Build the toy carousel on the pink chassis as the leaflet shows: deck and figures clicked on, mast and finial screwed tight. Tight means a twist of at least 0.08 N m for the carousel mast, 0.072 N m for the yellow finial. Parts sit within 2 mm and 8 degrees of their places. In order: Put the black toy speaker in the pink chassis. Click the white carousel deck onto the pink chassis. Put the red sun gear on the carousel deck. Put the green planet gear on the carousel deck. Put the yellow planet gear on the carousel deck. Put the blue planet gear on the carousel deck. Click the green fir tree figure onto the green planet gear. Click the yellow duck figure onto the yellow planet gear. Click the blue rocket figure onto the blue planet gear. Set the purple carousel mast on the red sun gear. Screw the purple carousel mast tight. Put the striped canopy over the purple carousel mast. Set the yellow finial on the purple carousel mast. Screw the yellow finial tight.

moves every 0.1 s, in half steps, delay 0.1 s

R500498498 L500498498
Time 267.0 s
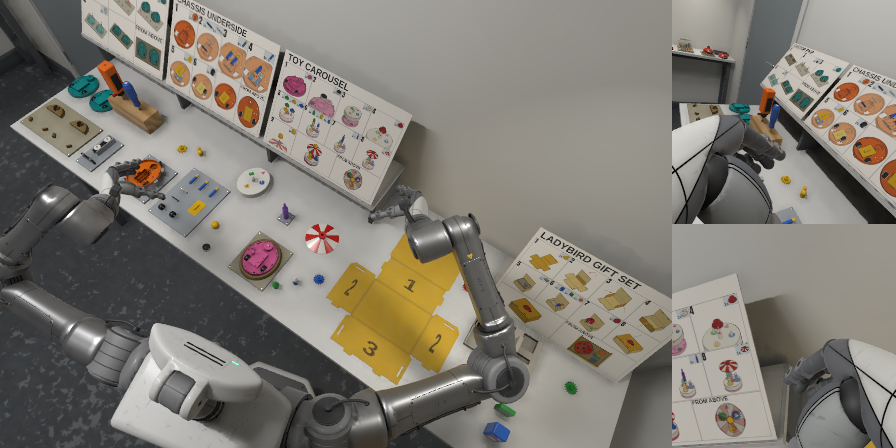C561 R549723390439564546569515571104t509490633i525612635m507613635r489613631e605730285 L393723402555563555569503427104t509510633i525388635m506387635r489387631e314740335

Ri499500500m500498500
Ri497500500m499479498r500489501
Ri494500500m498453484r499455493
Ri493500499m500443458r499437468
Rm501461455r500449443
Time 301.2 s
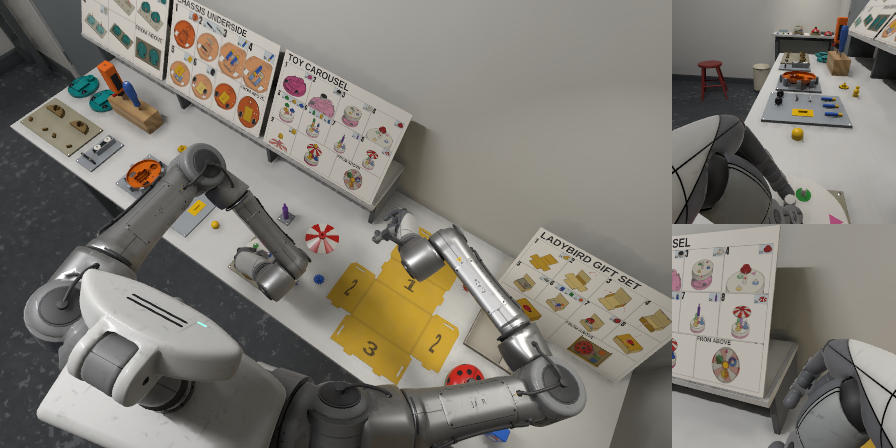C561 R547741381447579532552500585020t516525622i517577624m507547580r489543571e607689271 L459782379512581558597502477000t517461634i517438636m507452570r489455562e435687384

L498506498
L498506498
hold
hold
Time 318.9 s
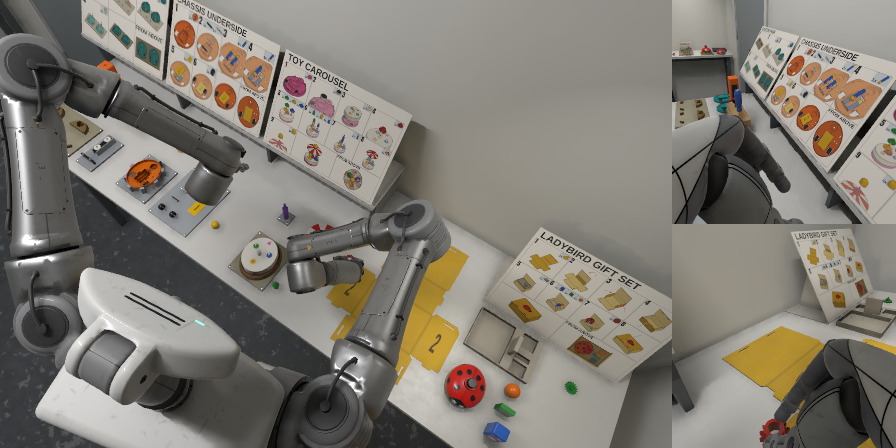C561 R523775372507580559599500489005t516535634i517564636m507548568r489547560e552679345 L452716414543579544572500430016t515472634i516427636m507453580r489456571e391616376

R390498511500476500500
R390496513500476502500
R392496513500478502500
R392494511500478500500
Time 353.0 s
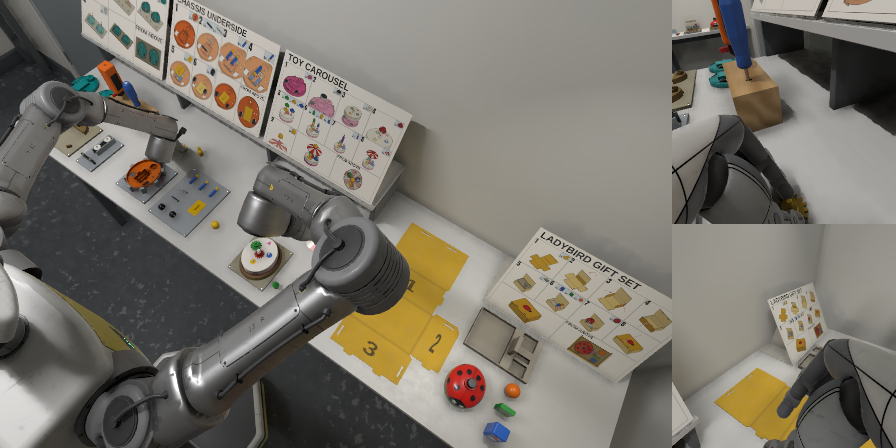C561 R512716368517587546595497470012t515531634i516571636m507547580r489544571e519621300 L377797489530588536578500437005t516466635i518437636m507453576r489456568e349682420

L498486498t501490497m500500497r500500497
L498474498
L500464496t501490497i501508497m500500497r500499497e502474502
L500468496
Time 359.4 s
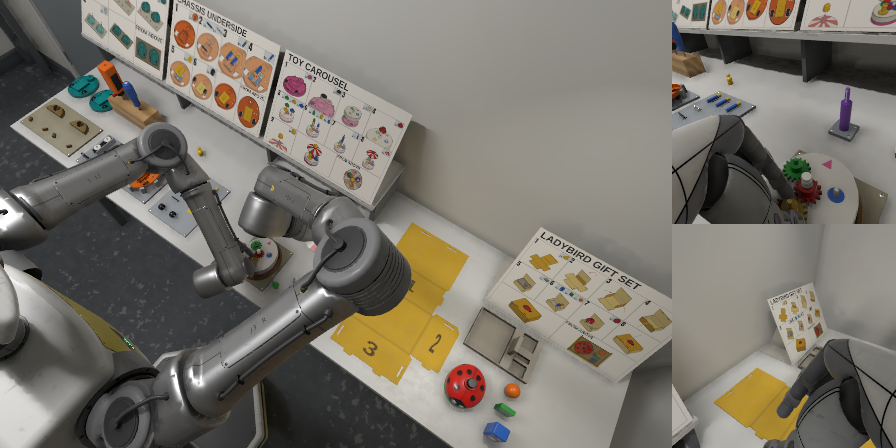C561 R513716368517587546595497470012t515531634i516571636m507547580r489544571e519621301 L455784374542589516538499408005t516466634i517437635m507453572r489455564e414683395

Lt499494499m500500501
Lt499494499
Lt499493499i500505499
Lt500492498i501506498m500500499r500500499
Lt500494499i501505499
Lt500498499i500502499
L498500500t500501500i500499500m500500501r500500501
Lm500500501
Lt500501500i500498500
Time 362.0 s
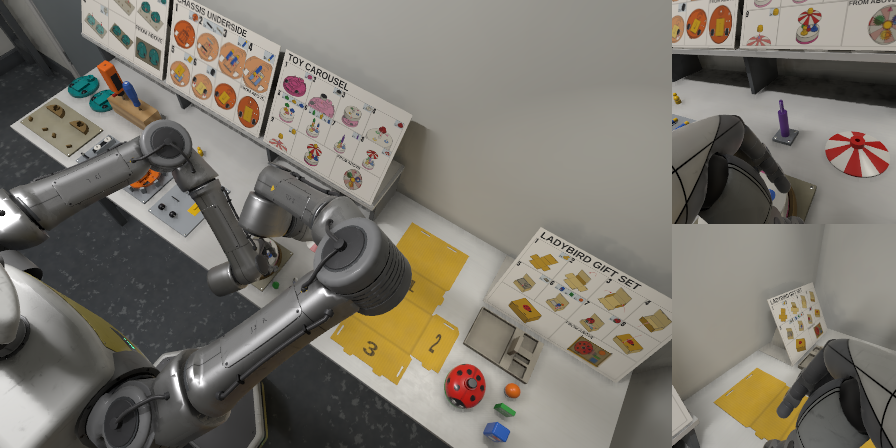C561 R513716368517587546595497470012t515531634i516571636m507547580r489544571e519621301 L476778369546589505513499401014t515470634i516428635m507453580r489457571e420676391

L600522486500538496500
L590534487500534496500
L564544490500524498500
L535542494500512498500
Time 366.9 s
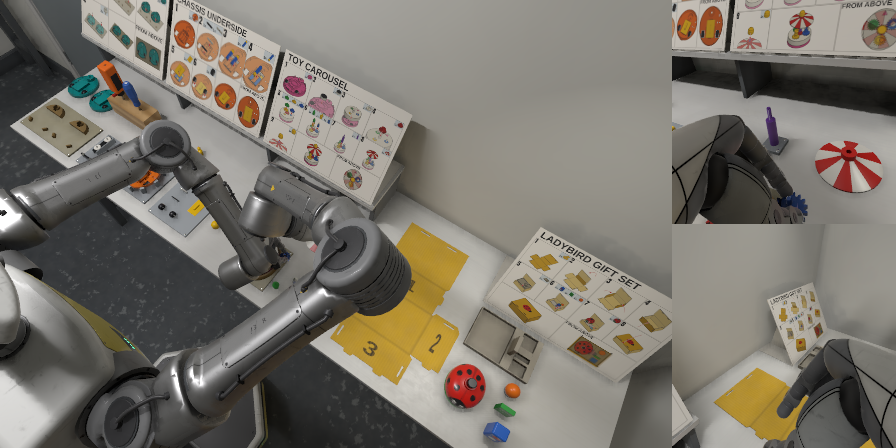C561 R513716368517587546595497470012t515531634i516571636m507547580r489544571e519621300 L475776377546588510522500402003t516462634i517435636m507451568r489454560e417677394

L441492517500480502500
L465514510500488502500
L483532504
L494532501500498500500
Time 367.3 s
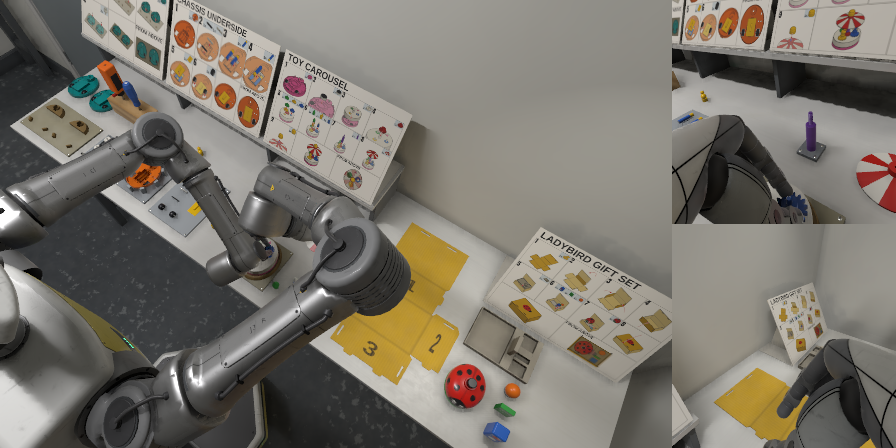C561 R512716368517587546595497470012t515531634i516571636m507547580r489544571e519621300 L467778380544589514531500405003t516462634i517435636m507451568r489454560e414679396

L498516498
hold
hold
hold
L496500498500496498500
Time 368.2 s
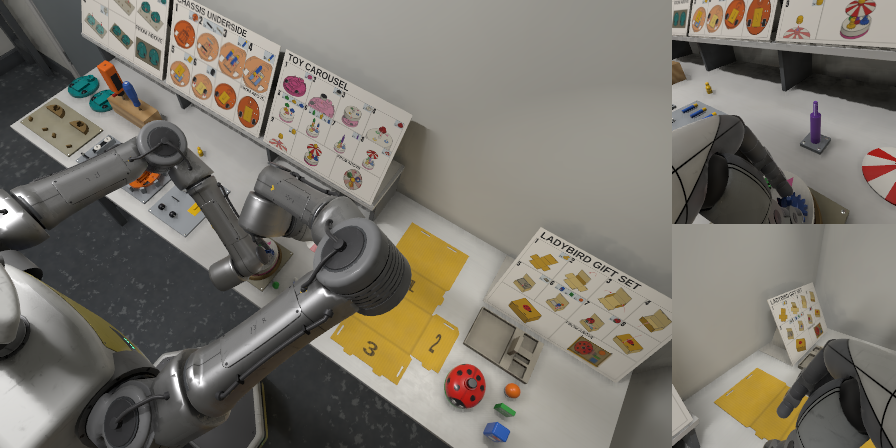C561 R513716368517587546595497470012t515531634i516571636m507547580r489544571e519621300 L467782379544588516534500406003t516462634i517435635m507451568r489454560e414682395

L496508500t500491498
L496504500t500492498
Lt500492497
L498500500t500492497
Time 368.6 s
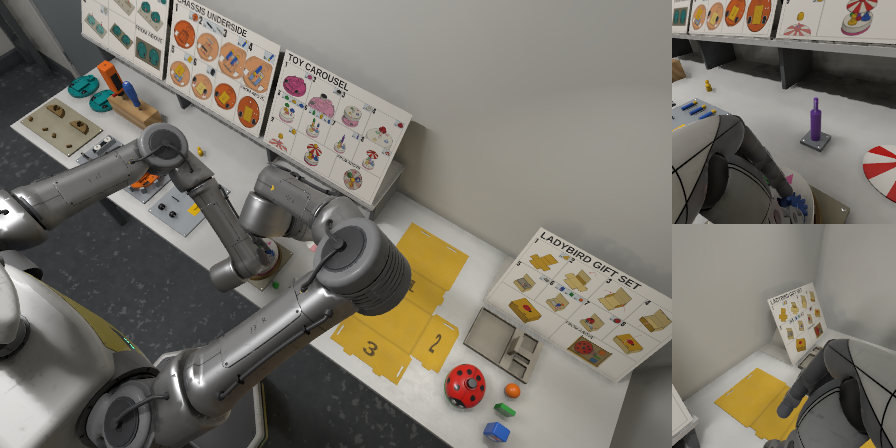C561 R513716368517587546595497470012t515531634i516571636m507547580r489544571e519621300 L467783379545588516535500406003t516462634i517435636m507451568r489454560e414684395

Lt500492498
Lt500492498
L498500500t500491498
L498504500t500491498
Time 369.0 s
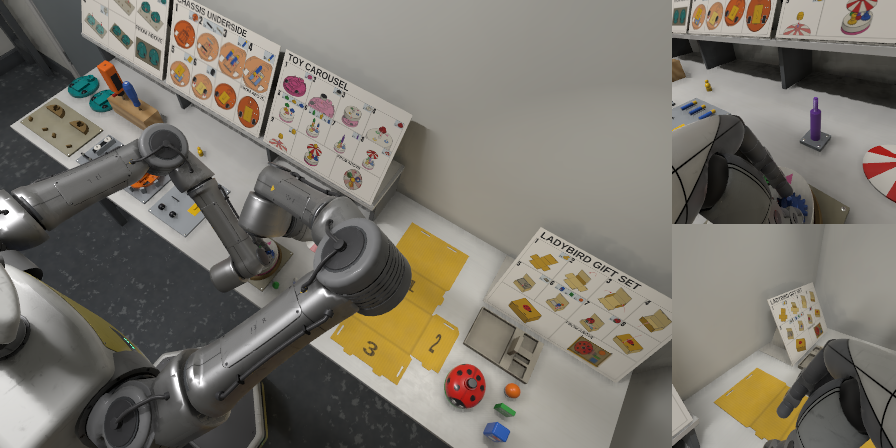C561 R513716368517587546595497470012t515531634i516571636m507547580r489544571e519621300 L467783379545588516535500406003t516462634i517435635m507451568r489454560e414684395

L496506500t500492497
L496504500t500492497
L498502498t500492497
Lt500491498
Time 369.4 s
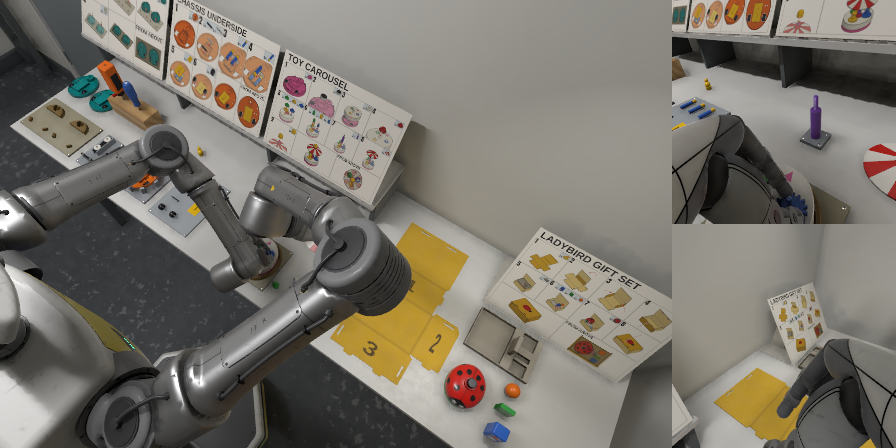C561 R513716368517587546595497470012t515531634i516571636m507547580r489544571e519621300 L467784379545588516535500406003t516463634i517435635m507451568r489454560e414685395

Lt500491498
Lt500492498
Lt500494498i501506498
L496500500t500498499i500502499
Lt500501500i500499500
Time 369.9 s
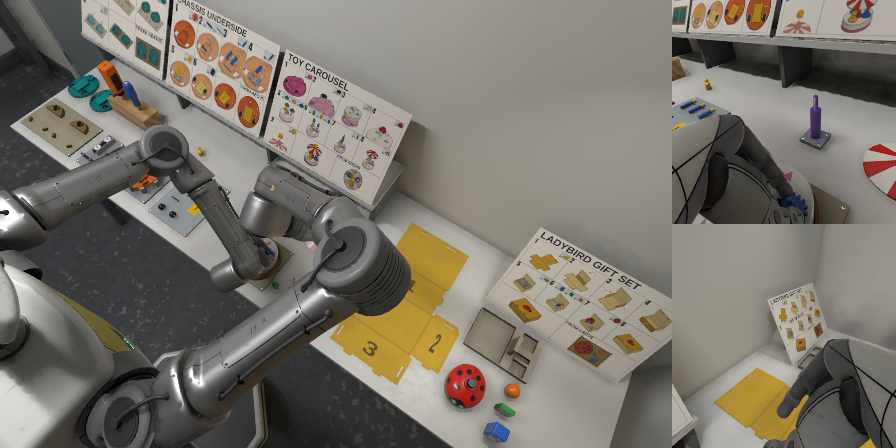C561 R513716368517587546595497470012t515531634i516571636m507547580r489544571e519621300 L467784379545588516535500406004t516463634i517435635m507451568r489454560e414685394

L498498500
Li500499500
Lt500501500i500499500
Lt499503500i499497500
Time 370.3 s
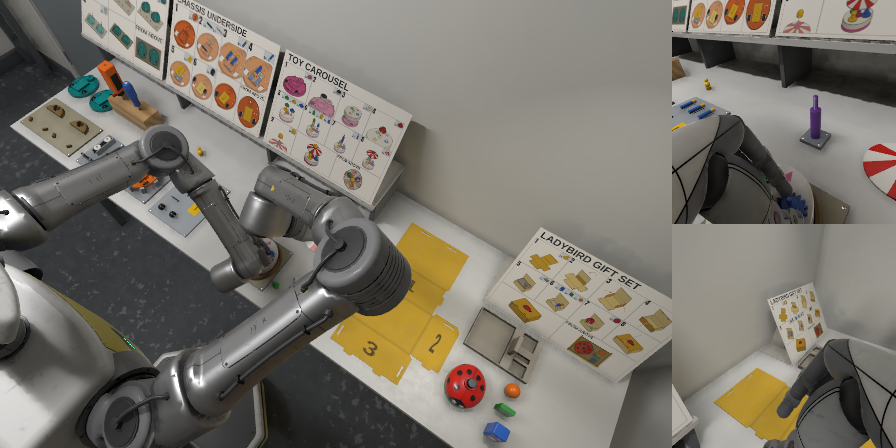C561 R513716368517587546595497470012t515531634i516571636m507547580r489544571e519621300 L467784379545588516535500406006t516464634i517433635m507451568r489454560e414685394

Lt499505500i499495500m500501503r500501503
Li499497500m500501504r500502506
Li500499500m500501508r500503507
Lm500500505r500501506
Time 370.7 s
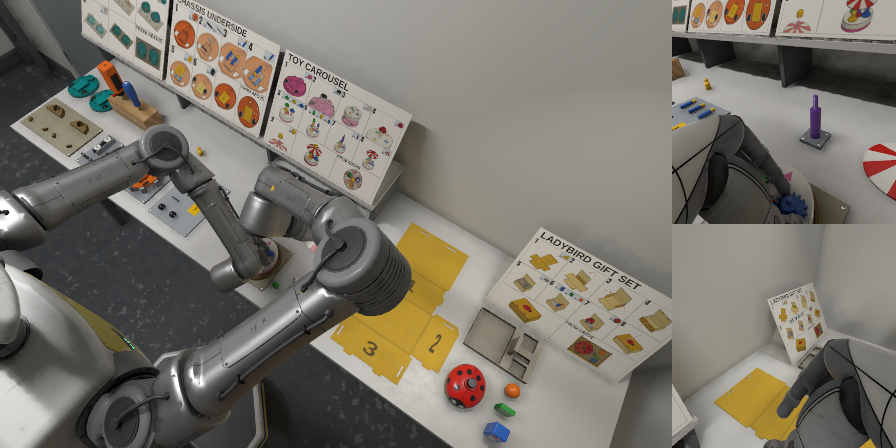C561 R513716368517587546595497470012t515531634i516571636m507547580r489544571e519621300 L467784379545588516535500406012t515469634i516429635m507452573r489456566e414685394

Lm500499504r500500505
Lm500500502r500500503
Lm500500502
L496496500m499500502
L494486497m499500502
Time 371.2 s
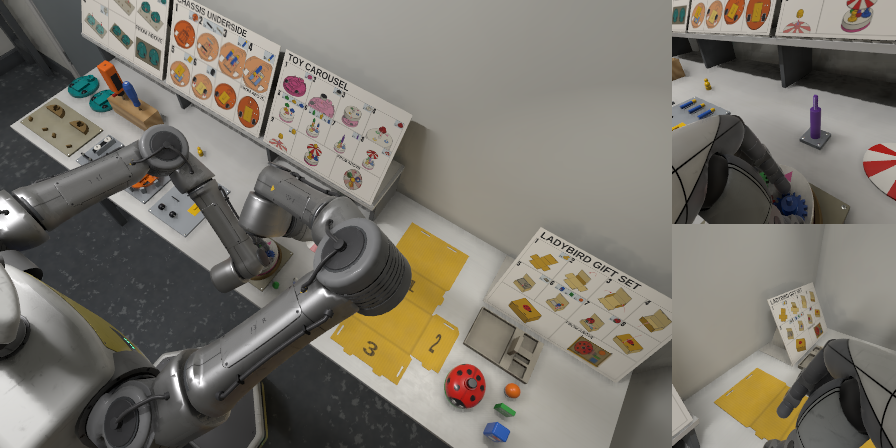C561 R513716368517587546595497470012t515531634i516571636m507547580r489544571e519621300 L467784379545588516535500406012t515469634i516429635m507452577r489457571e414685394

L492474497m500500502
L488456497
L484446496m500500502
L489460495
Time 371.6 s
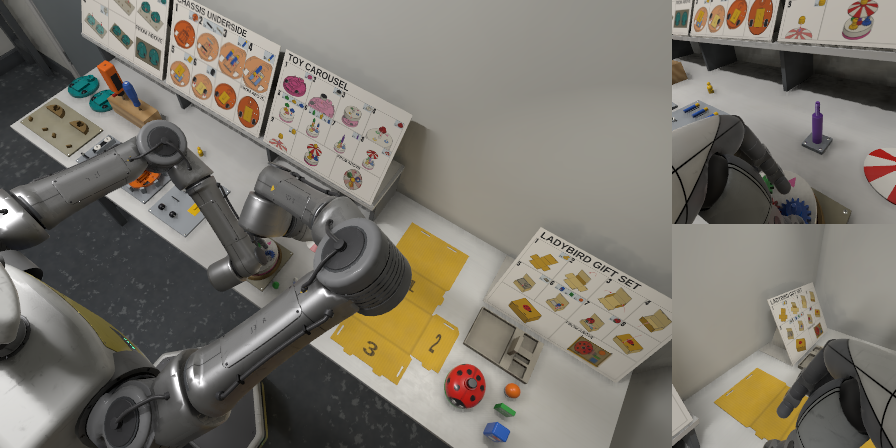C561 R513716368517587546595497470012t515531634i516571636m507547580r489544571e519621300 L465778379545588516534500406012t515469634i516429635m507452579r489457571e413678396

hold
hold
hold
Rt500498500i500501500 L479466526
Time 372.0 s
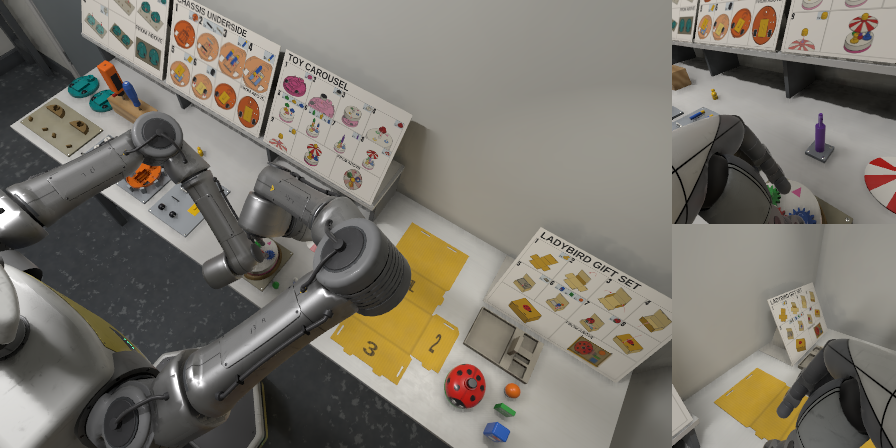C561 R513716368517587546595497470012t515531634i516571636m507547580r489544571e519621300 L464775378545588516534500406012t515469634i516429635m507453580r489457571e413677397

Rt500497500i500503500 L459434551
L447416566
Rt500498500 L447418566
L450416564
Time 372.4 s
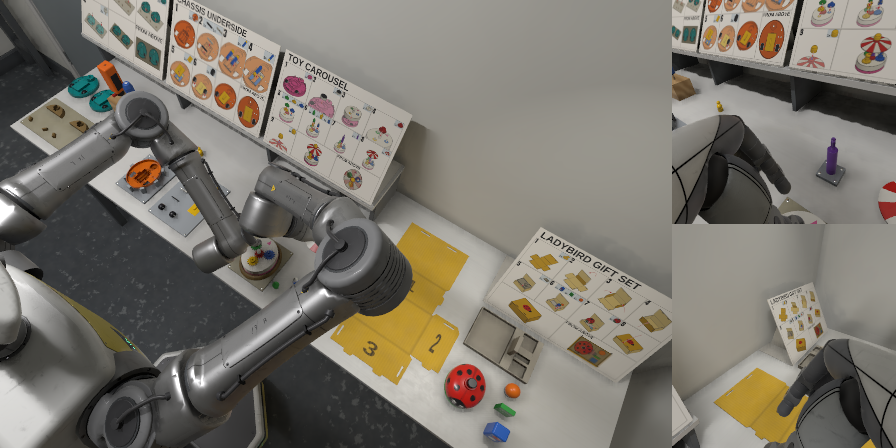C561 R513716368517587546595497470016t515528634i517573636m507547580r489544571e519621300 L458764387545588516534500406012t515469634i516429635m507453580r489457571e405666404

R494504497 L452416563
R475536489502500500500 L452416563
R454570482 L452418565
R443590491504502500500 L452418565
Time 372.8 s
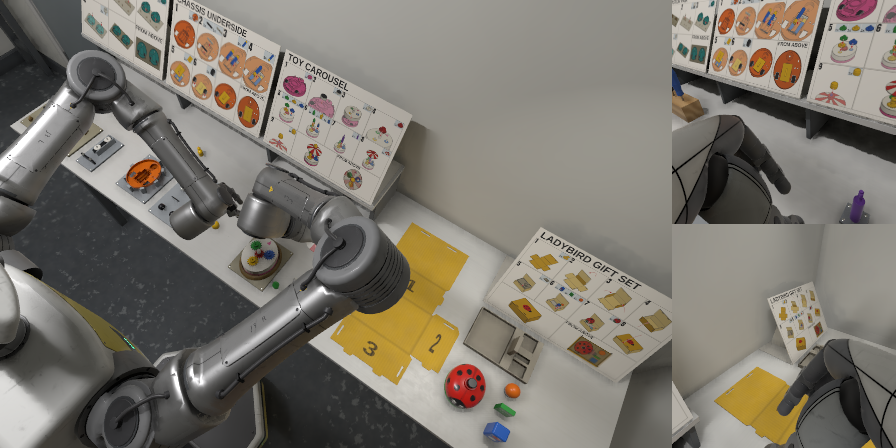C561 R511718368517587547595497470017t515527634i517574636m507547580r489544571e519623302 L448747400545588516534500406012t515469634i516429635m507453580r489457571e388649411

R443594503504502499500e475572586 L452418565
R445596507504502499500e469580585 L450418564
R447596504506500501500e466586576 L450418562
R445592491506500501500e470588565 L452418561
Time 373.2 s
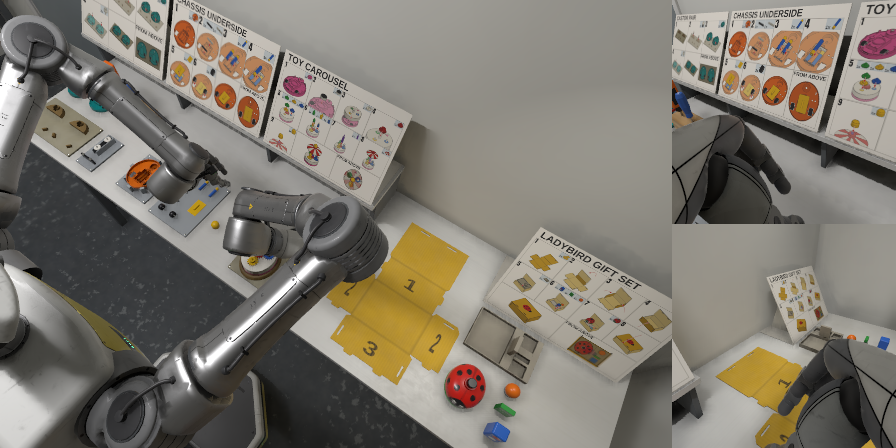C561 R500738368518585549595497469017t515527634i517574636m507547580r489544571e514637319 L438730414545588516534499406012t515469634i516429635m507453580r489457571e366634413

R442588477504500500500 L457422557
R440586466504502500500 L472450535
R440584460504502500500 L489480511
R442582450504500500500
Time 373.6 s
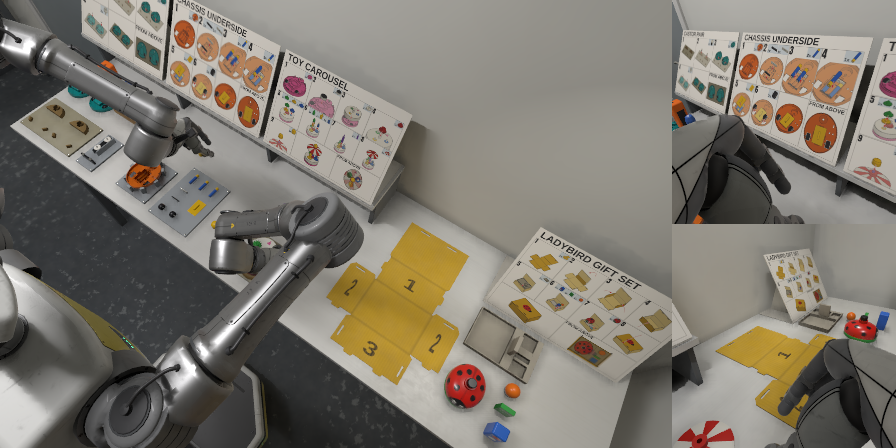C561 R486759364518583552595499468017t515527634i517574636m507547580r489544571e505661334 L429715425545588516534499406012t515469634i516429635m507453580r489457571e346625411

R443578442504500500500
R443574441 L502498496
R446572449504500500500
R460570467
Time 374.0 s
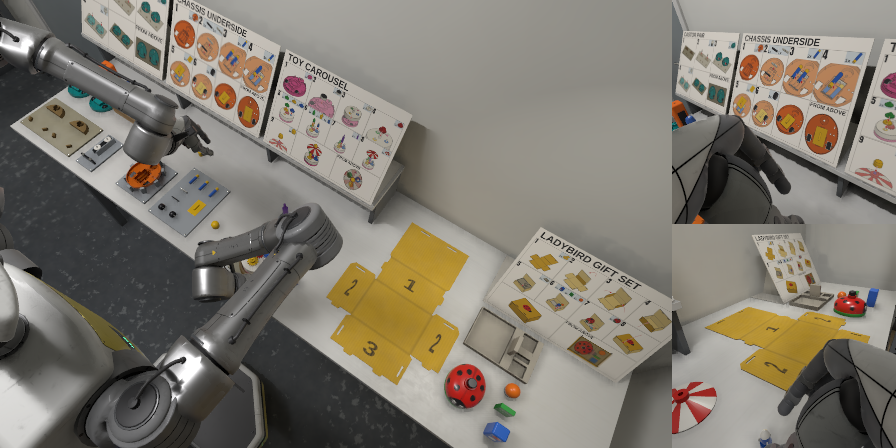C561 R474776353518582554595500468017t515527634i517574636m507547580r489544571e497682339 L430716425545588516534500406012t515469634i516429635m507453580r489457571e346625411

R476562485
R491538495
R499514496500500500500
hold
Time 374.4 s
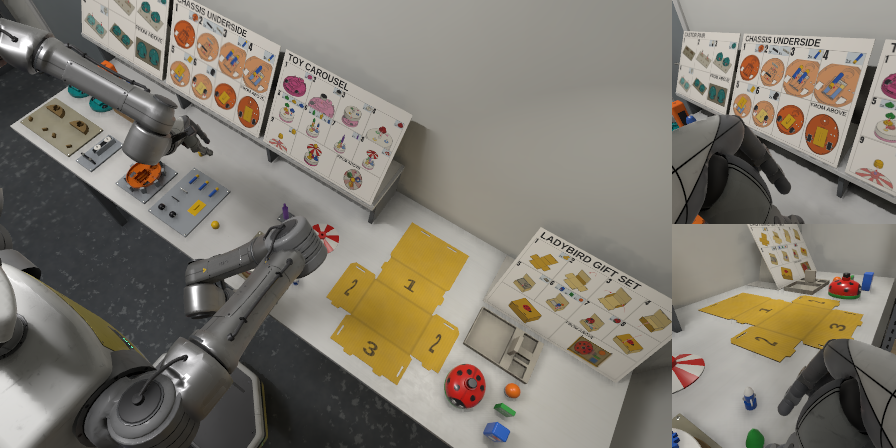C561 R469786350518582555595500468017t515527634i517574636m507547580r489544571e493690339 L429715426545588516534500406012t515469634i516429635m507453580r489457571e346625411

hold
hold
hold
L502498496
L503498494
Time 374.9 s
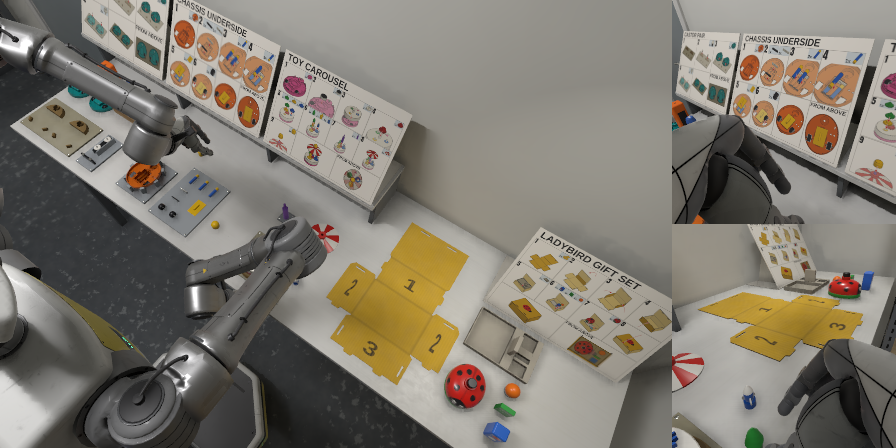C561 R469786350518582555595500468017t515527634i517574636m507547580r489544571e493690339 L430716425545588516534500406012t515469634i516429635m507453580r489457571e347625411

L503498494
hold
hold
hold
R503508504
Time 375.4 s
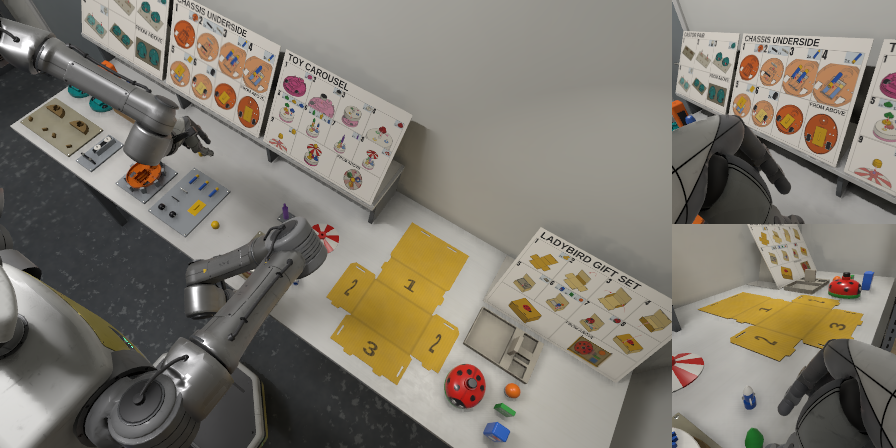C561 R469786350518582555595500468017t515527634i517574636m507547580r489544571e493690339 L430716425545588516534500406012t515469634i516429635m507453580r489457571e347625411

R507518509
R508522513
R508522515
R508522517
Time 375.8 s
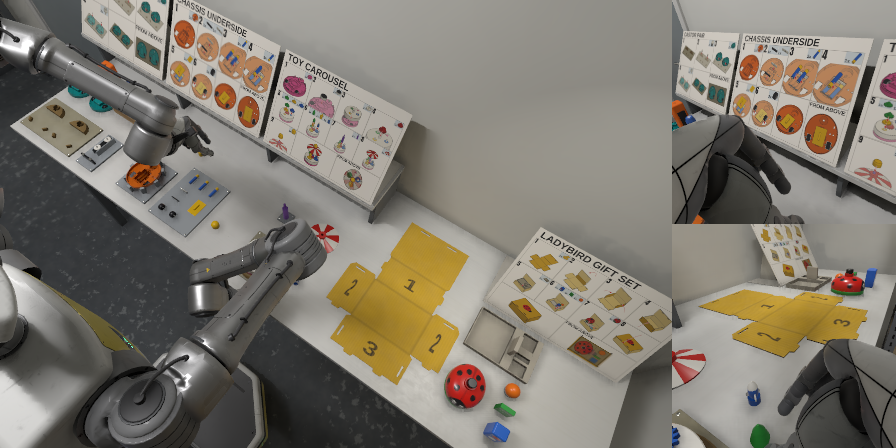C561 R471791353518582555595500468017t515527634i517574636m507547580r489544571e493692339 L430716425545588516534500406012t515469634i516429635m507453580r489457571e347625411

R508522515
R508518513
R507512511
R503506504
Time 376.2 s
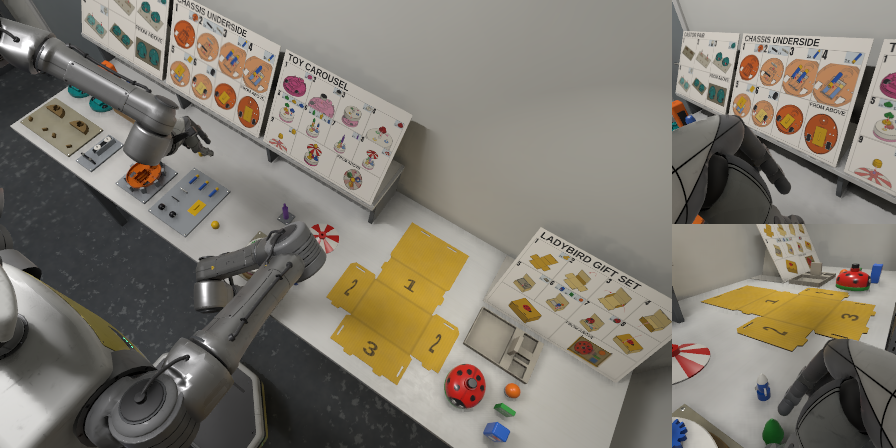C561 R473795357519582555595500468017t515527634i517574636m507547580r489544571e493694338 L430716425545588516534500406012t515469634i516429635m507453580r489457571e347625411

hold
hold
hold
Rt501504500i500496500
Rt501506500i500495500
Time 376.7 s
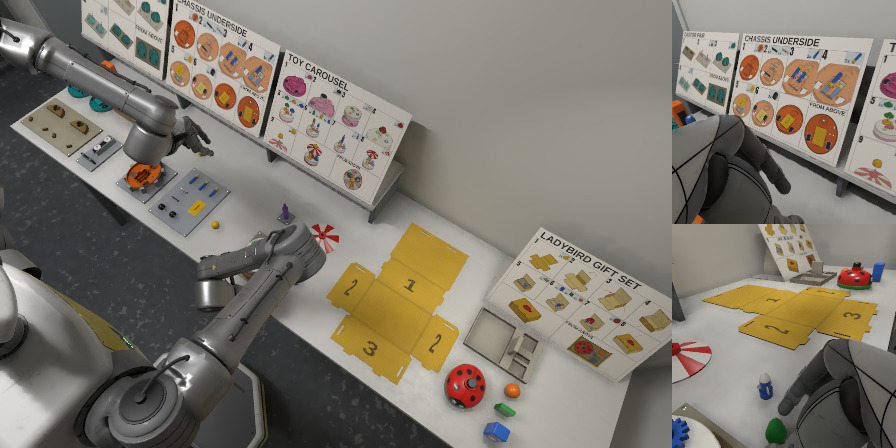C561 R473795357518582555595500468017t515527634i517574636m507547580r489544571e493694338 L430716425545588516534500406012t515469634i516429635m507453580r489457571e347625411

Ri500495500
Rt501505500i500494500
Rt501504500i500494500
Rt501504500i501494500
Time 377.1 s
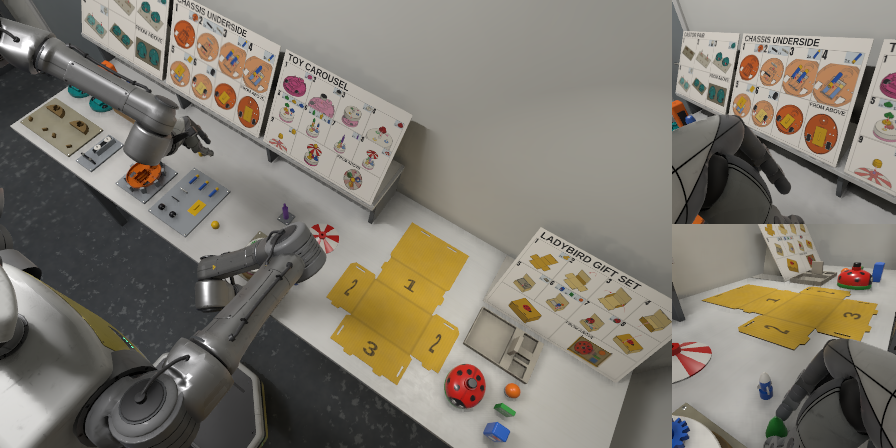C561 R473795357518582555595500468006t516534634i517566636m507547580r489544571e493694338 L430716425545588516534500406012t515469634i516429635m507453580r489457571e347625411

Rt500501499i500497499
Rt500506498i501494498m500500498r500500498
Ri501494498m500500496r500500497
Rt501508498i501494498r500500497
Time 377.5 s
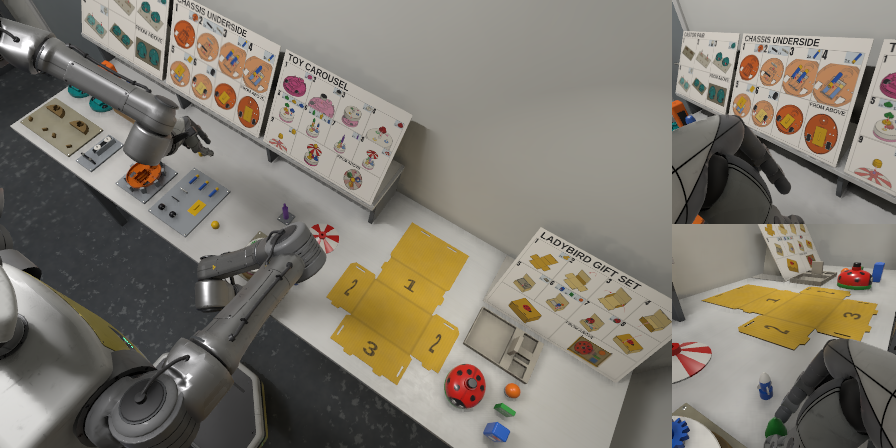C561 R473795357518582555595500468005t516535634i517564636m507547578r489544569e493694338 L430716425545588516534500406012t515469634i516429635m507453580r489457571e347625411

R500494498t501507498m500500497r500500497
R500486498t501507498m500500497r500500497
R500476498t501507498i501493498m500500497r500500497
R500468498t501507498m500500497r500500497
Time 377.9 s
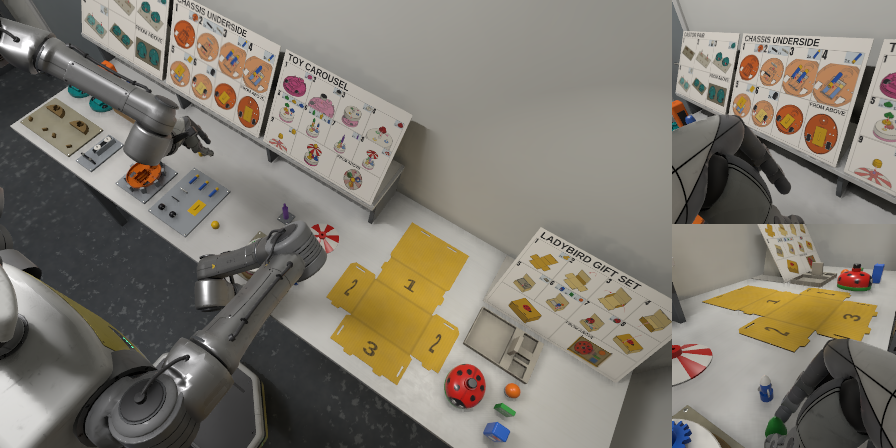C561 R473793357518582555595500468005t516535634i517565635m507547575r489544566e493693339 L430716425545588516534500406012t515469634i516429635m507453580r489457571e347625411

R500470498t501507498m500500497r500501497
Rt501507498m500500497
hold
R500498496
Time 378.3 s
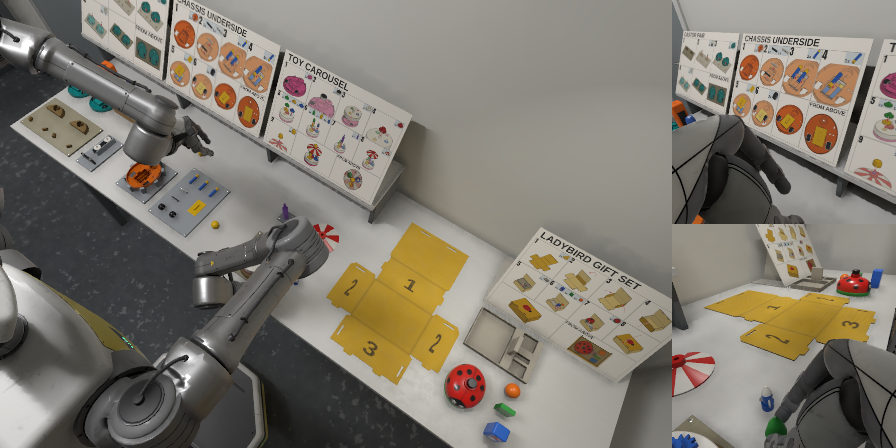C561 R473789357518582555595500468005t516535634i517565635m507547570r489545562e494690339 L430716425545588516534500406012t515469634i516429635m507453580r489457571e347625411

hold
hold
R482476530500496500500t501507499m500501499r500501499
R466454562500490500500
R458442579500486498500
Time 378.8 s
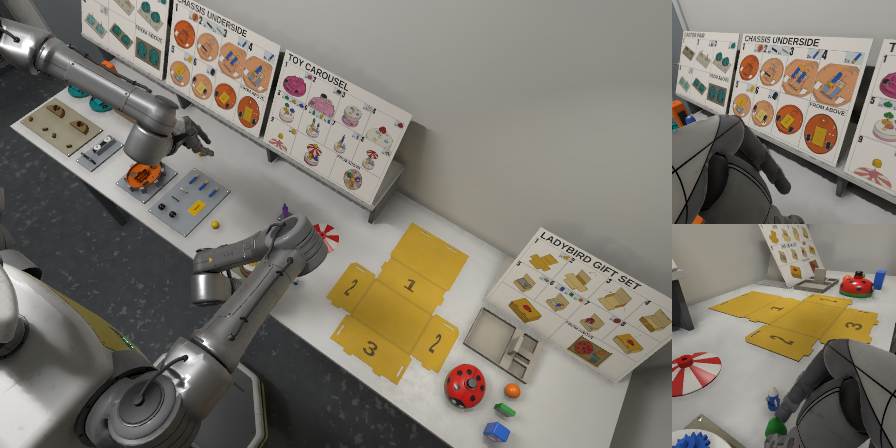C561 R470786361517582555595500470005t516535634i517564635m507548570r489545562e494688340 L430715425545588516534500406012t515469634i516429635m507453580r489457571e347625411

R458444579500486500500
R456442579500486500500
R461446574500486500500
R466462560500488500500
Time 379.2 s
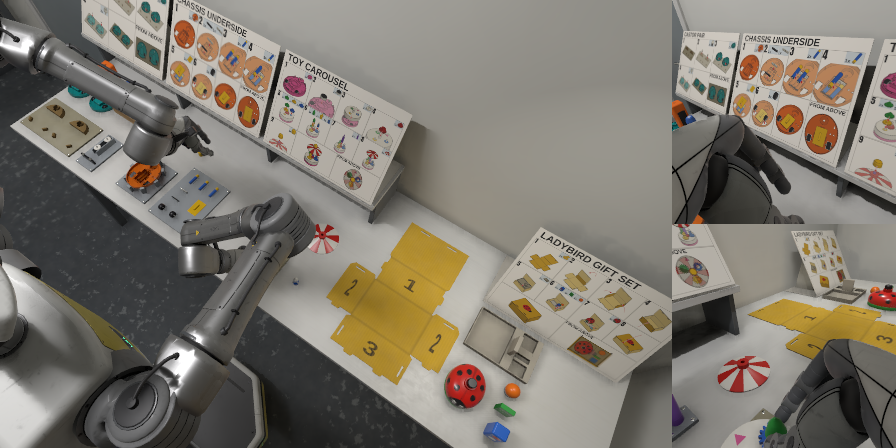C561 R460773380512582556598499481005t516535634i517564635m507548570r489546562e486675346 L430716425545588516535500406012t515469634i516429635m507453580r489457571e347625411

R476486545502492500500
R489514523502496500500
R495532505
R499526496
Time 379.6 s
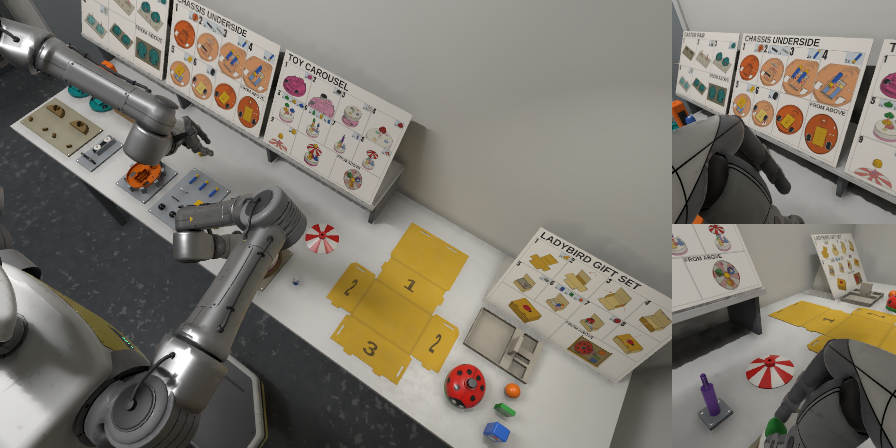C561 R457775386510582556599499484005t516535634i517564635m507548570r489546562e482676347 L430716425545588516534500406012t515469634i516429635m507453580r489457571e347625411

hold
hold
hold
R502502498
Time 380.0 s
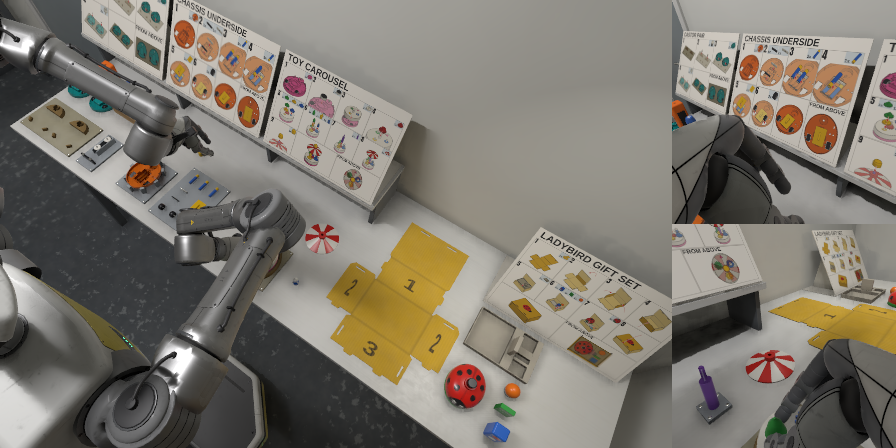C561 R457776386510582557599499484005t516535634i517564635m507548570r489546562e482677347 L430715425545588516534500406012t515469634i516429635m507453580r489457571e347625411

R502504498500500502500
R500506496
R500506496
R500508498
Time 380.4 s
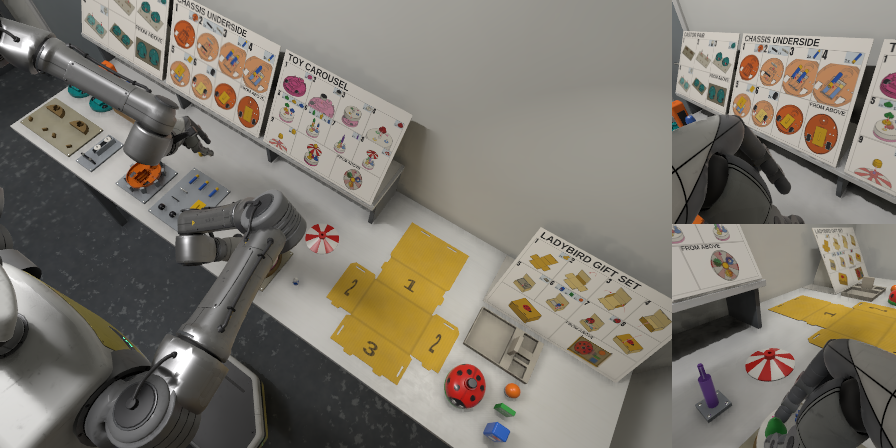C561 R457777386509582556599500484005t516535634i517564635m507548570r489546562e482678347 L430716425545588516534500406012t515469634i516429635m507453580r489457571e347625411

R500508498
hold
hold
R500504498
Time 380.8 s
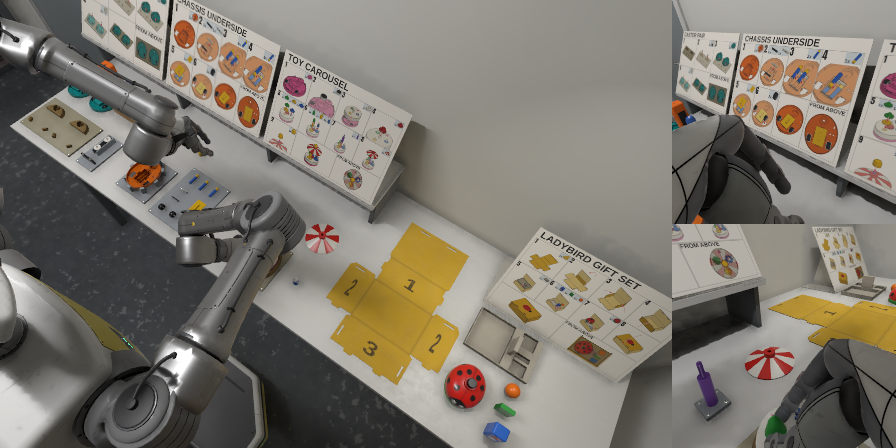C561 R457778386509582557599500484005t516536634i517564635m507548570r489546562e482679347 L430715425545588516534500406012t515469634i516429635m507453580r489457571e347625411

hold
R500502498
R498492498
R498484498
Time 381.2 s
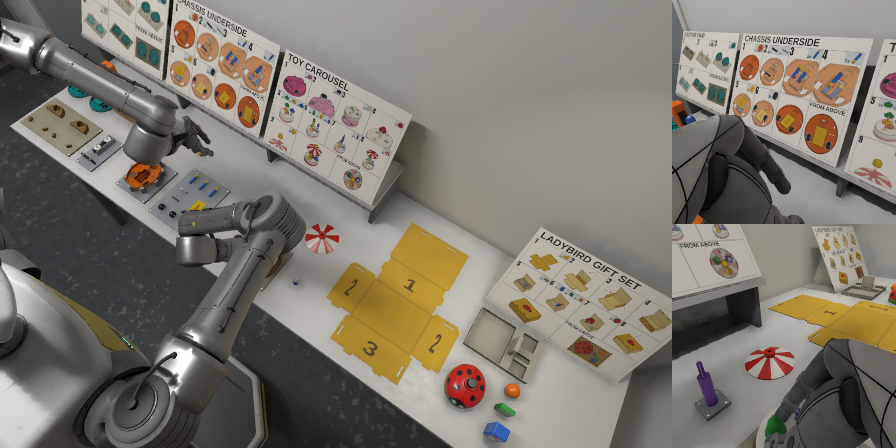C561 R457778386509582556599500484005t516535634i517564635m507548570r489546562e482678347 L430716425545588516534500406012t515469634i516429635m507453580r489457571e347625411

R500484498
hold
hold
hold
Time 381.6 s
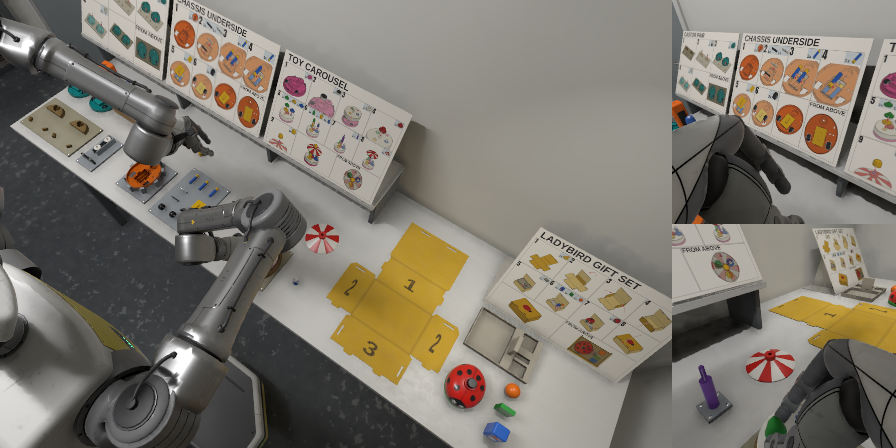C561 R457776386509582556599500484005t516535634i517564635m507548570r489546562e483677347 L430715425545588516534500406012t515469634i516429635m507453580r489457571e347625411

R500502496
R499504496502500498500
R499506496
R500506496
R500508496
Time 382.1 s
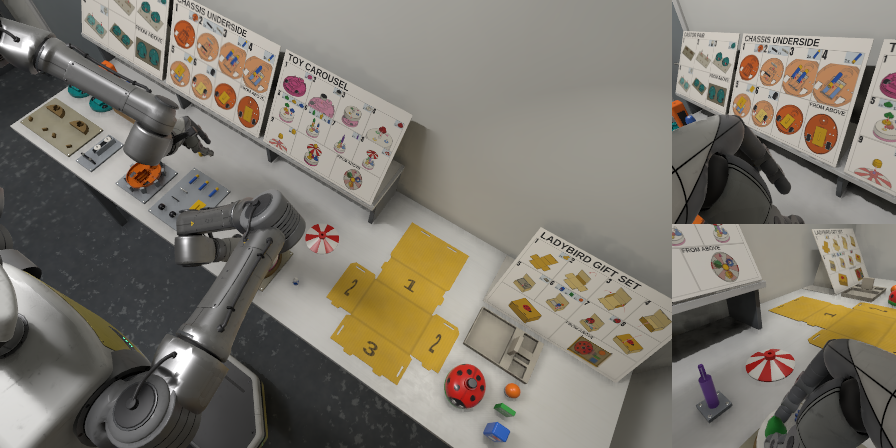C561 R457777386510582557599499484005t516535634i517564635m507548570r489546562e482678347 L430716425545588516534500406012t515469634i516429635m507453580r489457571e347625411

R500510498
R500506498
hold
hold
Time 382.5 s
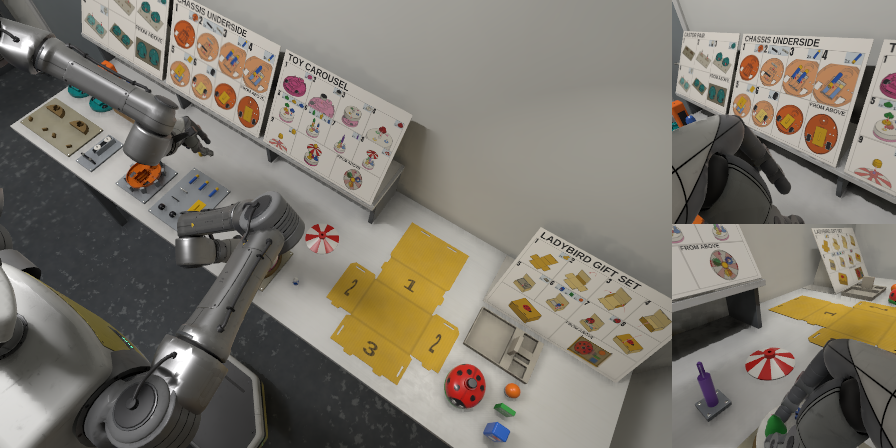C561 R457778386510581557599499484005t516535634i517564635m507548570r489546562e482679347 L430715425545588516534500406012t515469634i516429635m507453580r489457571e347625411

R500492498
R500484498
R500484498t501506498i500495499
Rm500500501r500500501
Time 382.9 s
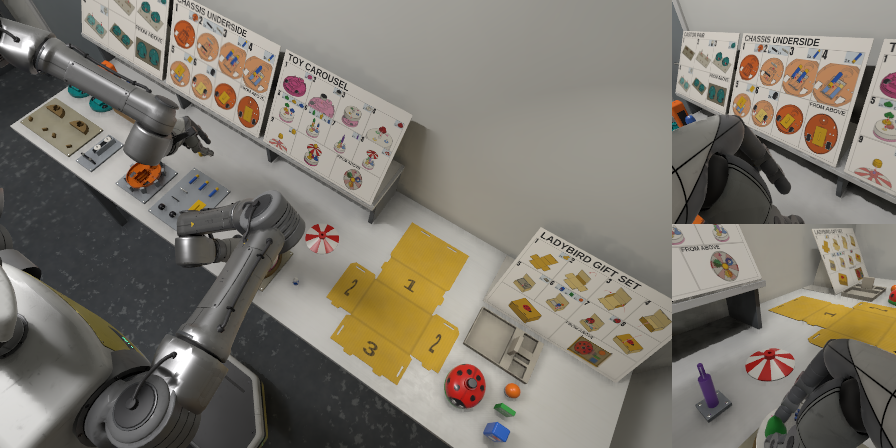C561 R457777386509582557599499484005t516535634i517564635m507548570r489546562e482677347 L430716425545588516534499406012t515469634i516429635m507453580r489457571e347625411

hold
Rt501506498i501493498
hold
R499502496500500498500
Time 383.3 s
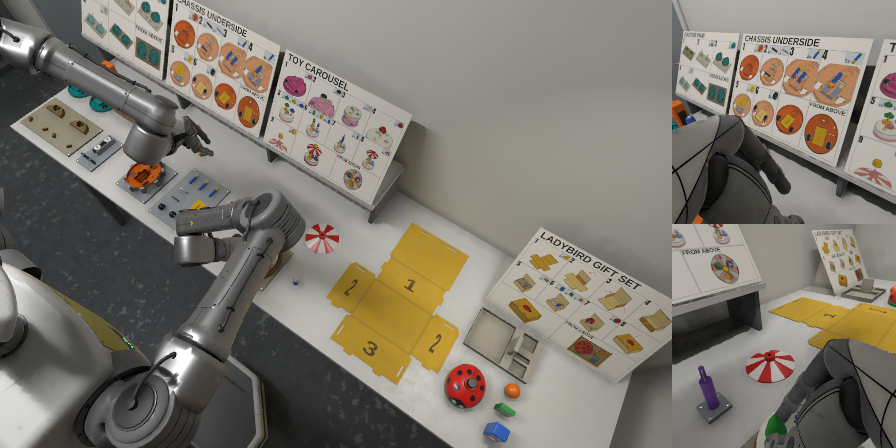C561 R457776386509582557599499484005t516535634i517565636m507548570r489546562e482677347 L430715425545588516534500406012t515469634i516429635m507453580r489457571e347625411

R497506494500500496500t501507498
R497508494
R499508496m500500499
R500508496
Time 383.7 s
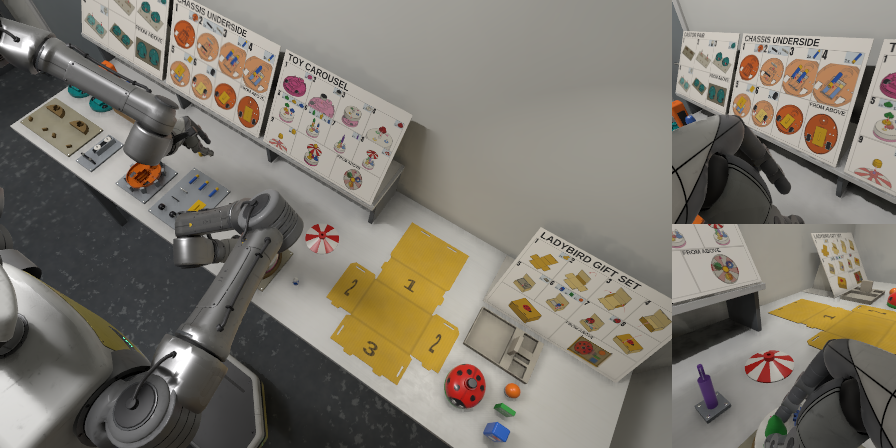C561 R456778386511581557599498484005t516535634i517565636m507548570r489546562e481679347 L430716425545588516534500406012t515469634i516429635m507453580r489457571e347625411

R500508496
hold
R500500498
hold
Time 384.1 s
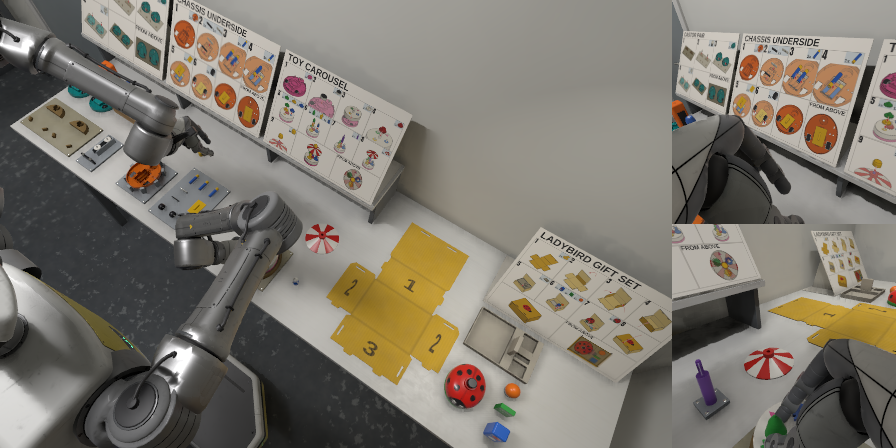C561 R456779385511581557599498484005t516535634i517565636m507548570r489546562e480680347 L430716425545588516534500406012t515469634i516429635m507453580r489457571e347625411

hold
Rt501509498i501491497r500500499
R500500496t502512497i502488496
R500502496t502513496i502488496m500500499
R500504498t502513496i502488496r500501499
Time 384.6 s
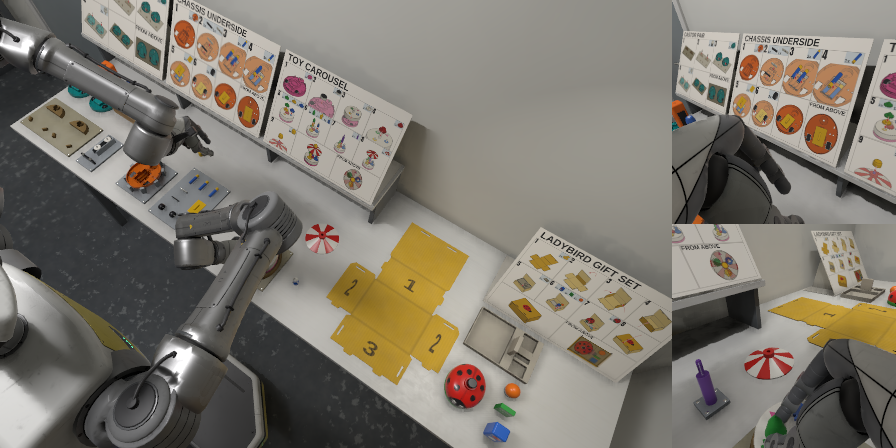C561 R456779385511581557599498484005t516536634i517564635m507548569r489546562e480680347 L430716425545588516534500406012t515469634i516429635m507453580r489457571e347625411

R500506498t502513496m500500499
R500508498
R500508496
R502508496
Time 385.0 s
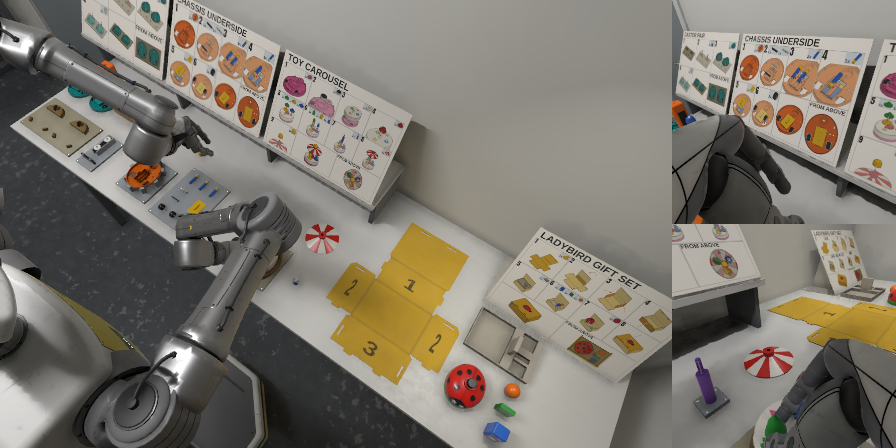C561 R456780385511581557599498484004t516536634i517564635m507548569r489547561e480681347 L430715425545588516534500406012t515469634i516429635m507453580r489457571e347625411

R502508498
R502508498500500500500
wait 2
R500502498t501506498i501494498
R500498498t500501500i500499500
